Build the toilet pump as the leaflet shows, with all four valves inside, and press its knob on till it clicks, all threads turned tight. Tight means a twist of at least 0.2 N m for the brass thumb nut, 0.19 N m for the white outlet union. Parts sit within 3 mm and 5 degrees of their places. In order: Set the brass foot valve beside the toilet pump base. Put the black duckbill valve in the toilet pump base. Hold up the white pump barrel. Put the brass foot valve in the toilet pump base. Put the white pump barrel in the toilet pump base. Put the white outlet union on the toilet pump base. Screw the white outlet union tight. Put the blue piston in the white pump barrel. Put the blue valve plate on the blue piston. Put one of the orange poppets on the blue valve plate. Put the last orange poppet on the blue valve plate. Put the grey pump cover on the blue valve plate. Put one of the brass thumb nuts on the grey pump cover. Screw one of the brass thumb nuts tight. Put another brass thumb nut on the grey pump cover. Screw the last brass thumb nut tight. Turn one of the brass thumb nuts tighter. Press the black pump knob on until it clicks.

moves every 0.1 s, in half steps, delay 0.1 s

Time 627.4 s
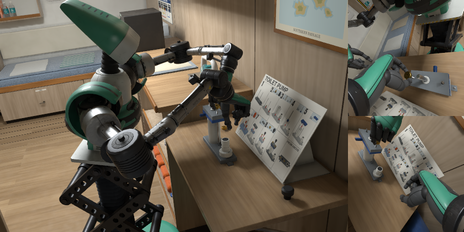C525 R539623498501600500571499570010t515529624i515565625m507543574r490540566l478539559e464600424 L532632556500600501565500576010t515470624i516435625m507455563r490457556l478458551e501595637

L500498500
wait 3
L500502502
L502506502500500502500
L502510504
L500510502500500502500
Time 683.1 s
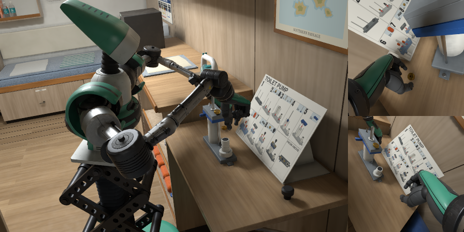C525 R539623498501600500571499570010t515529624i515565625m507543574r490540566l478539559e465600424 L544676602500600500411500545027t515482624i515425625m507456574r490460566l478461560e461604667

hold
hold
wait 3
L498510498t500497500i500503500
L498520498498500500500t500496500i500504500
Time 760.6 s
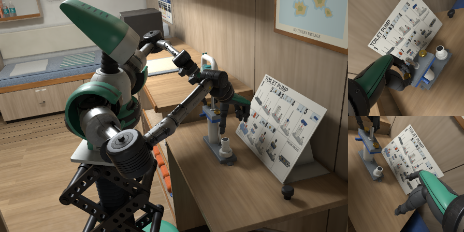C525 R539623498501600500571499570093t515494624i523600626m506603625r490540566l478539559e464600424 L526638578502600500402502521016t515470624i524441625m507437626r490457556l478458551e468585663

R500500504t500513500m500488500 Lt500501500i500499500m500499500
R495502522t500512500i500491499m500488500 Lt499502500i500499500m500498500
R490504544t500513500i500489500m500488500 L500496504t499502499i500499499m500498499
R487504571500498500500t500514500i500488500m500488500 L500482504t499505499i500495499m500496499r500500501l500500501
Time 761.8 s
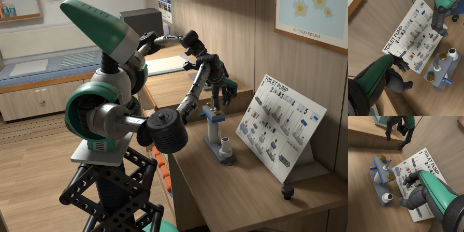C525 R535624544500600500559500580036t515521624i524573625m506572625r490540566l479539559e490598448 L538618593501600501404500528035t515478624i524428626m506428626r490460564l478461559e462587666

R488540580t500499501i500500501m500501501r500500501l500500501 L551436562500510500500r500500502
R485534555m500501500 L545446556500508500500
R488522535502500500500i500501500 L540454548500506500500
R493510516 L528468535500504500500
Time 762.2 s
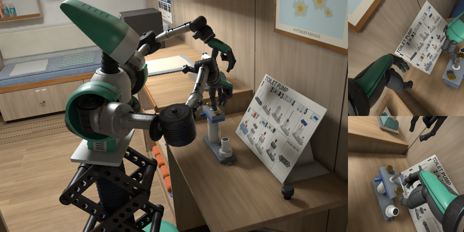C525 R533630556501600500558499581037t515521625i524573626m506573625r490540566l479539560e494600455 L546608604500600500406500533034t515478624i524428626m506428626r490460566l479461559e462586666

R498506508 L519478523500504500500
R498502502 L509488512
L504494506
hold
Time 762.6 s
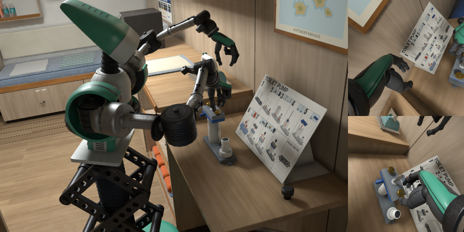C525 R532632558501600501558499582038t515520625i524573625m506573625r490540566l479539560e495600457 L550604608500600500407500536034t515478624i524428626m506428626r490460566l479461559e464584665

L500498500
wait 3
R498510500500498500500t500503499i500499500m500499500
R498520500t501508499i500497500m500497500r500500498l500500499
R498524500t500503500i500499500m500499500r500500499
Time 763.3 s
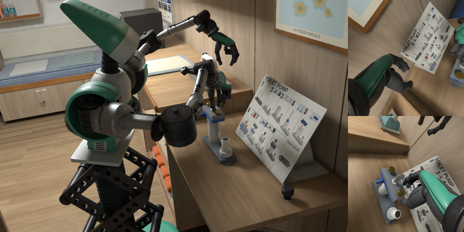C525 R532633558501600501557499582036t515522624i524573625m506573625r490540566l479539560e495601457 L550604608500600500407500535034t515478624i524428626m506428626r490460566l479461559e464584665

R500518500t500506499i500497499m500498499r500500499
R500510500t499497500i500501500m500500501r500500501l501500500
R500506500i500501500m500500501
Rt500496501i500501501
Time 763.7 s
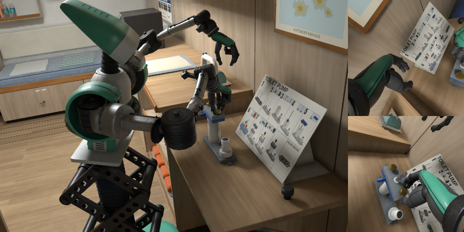C525 R532636558501600501557499582032t515524624i524571625m506571626r490540566l479539559e495603456 L550604608500600500407500535034t515478624i524428626m506428626r490460566l479461559e464584665

hold
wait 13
Rt500502500i500498500m500498500
R498498498t500508500i500492500m500493500
Rt500513500i500487500m500487500
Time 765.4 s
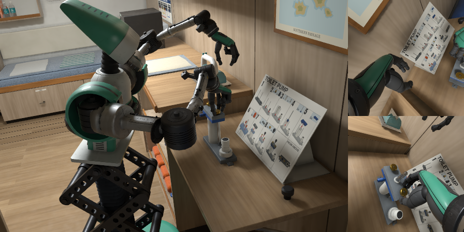C525 R532636558501600501557499582032t515523625i524570626m506570626r490540566l479539559e495603456 L550604608500600500407500535034t515478624i524428626m506428626r490460566l479461559e464584665

Rt500510500i500490500m500490500
Rt501508498i499497499m500497498r500500499
R500500500500502498500t502520492i498493496m499494495r500500497l500500498
Rt503530487i497487494m499489493
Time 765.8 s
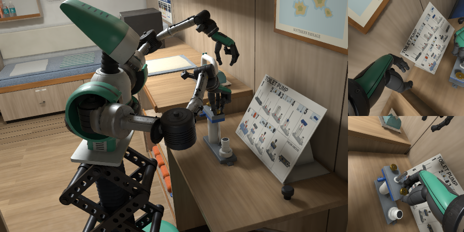C525 R532636557501600501557499582019t515529625i524563626m507563626r490540566l479539559e494603456 L550604608500600500407500535034t515478624i524428626m506428626r490460566l479461559e464584665

R500498500500502500500t503531487i498486494m499488494r500500497l501500497
Rt504531487i498483494m500487495r500500497
R502496502500502500500r500500497l501501498
R500496502500504500500r500500497l500500498
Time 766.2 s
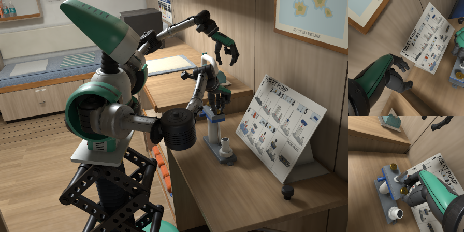C525 R532636557501600501558499581016t514531624i524563625m506561624r490540562l479539556e494603456 L550604608500600500407500535034t515478624i524428626m506428626r490460566l479461559e464584665

R500498502500512500500t505531487r500500497l500500498
R500498502500522498500
R500498502500528498500r500501497l500501498e502484504
R500496502500528500500
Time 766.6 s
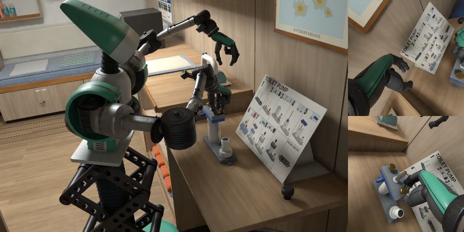C525 R532636557501600501566499575016t513531624i525562625m507561625r490540559l479539554e495602457 L550604608500600500407500535034t515478624i524428626m506428626r490460566l479461559e464584665

R500496502500528500500
R500498502500528500500t509531487r499501499l500501499
R500496502500530500500
R502496502500530500500
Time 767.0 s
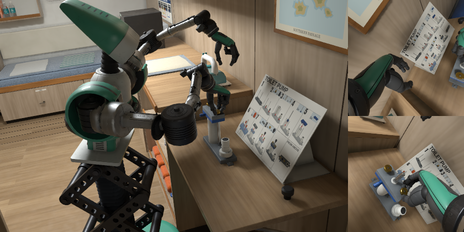C525 R532637557501600501578499563016t511531624i525561625m507561625r490541557l479541552e495600458 L550604608500600500407500535034t515478624i524428626m506428626r490460566l479461559e464584665

R502496502500530498500t509532486r500501499l500501499
R502496500500528498500
R502496500500530500500
R502496500500530500500
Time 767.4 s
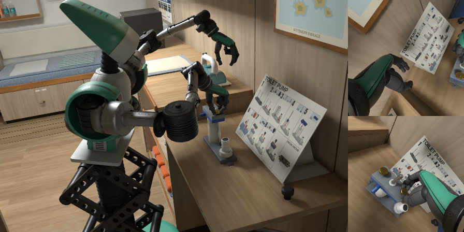C525 R532636557501600501589499546016t512531624i525561625m507562625r490542556l478542551e496599461 L550604608500600500407500535034t515478624i524428626m506428626r490460566l479461559e464584665

R502496500500530500500t511532486m499486493r500501500
R502496500500528498500
R502496500500530498500e507486522
R502496500500530500500
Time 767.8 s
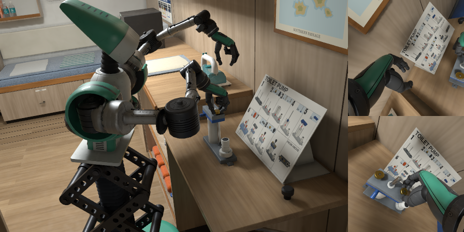C525 R532637557501600501596499528016t514531624i525561625m507562625r490543556l478542551e498598465 L550604608500600500406500535034t515478624i524428626m506428626r490460566l479461559e464584665

R502496500500530500500
R502496500500530500500
R502496500500530498500
R502496500500530500500
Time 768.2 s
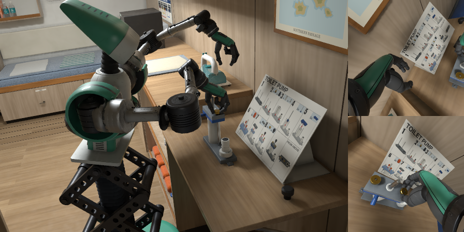C525 R532637557501600501600499508016t515531624i525561625m507561625r490543556l478542551e499597469 L550604608500600500406500535034t515478624i524428626m506428626r490460566l479461559e464584665

R502496500500528500500
R502496500500528500500
R502496500500530498500e505488528
R502496500500530498500e503476528
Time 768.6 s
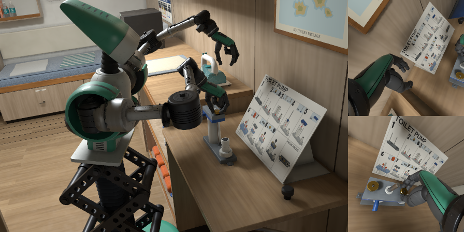C525 R532637557501600501599499487016t515531624i525561625m507562625r490543556l478542551e500596475 L550604608500600500407500535034t515478624i524428626m506428626r490460566l479461559e464584665

R502496500500530500500m499487494e501466526
R502496500500530500500e499462526
R502496498500530500500e499464530
R502494498500530500500e497462528
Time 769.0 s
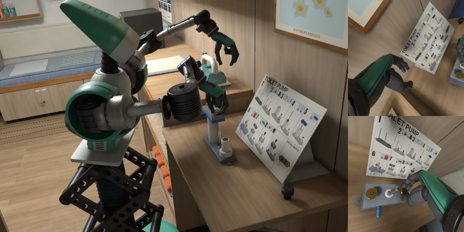C525 R532637557501600501595499470016t515531624i525561625m507562625r490543556l478542551e501591479 L550604608500600500407500535034t515478624i524428626m506428626r490460566l479461559e464584665

R504494498500530500500e495460528
R504494498500530500500e493460528
R502494498500530498500e493464530
R502494498500528498500e493468528
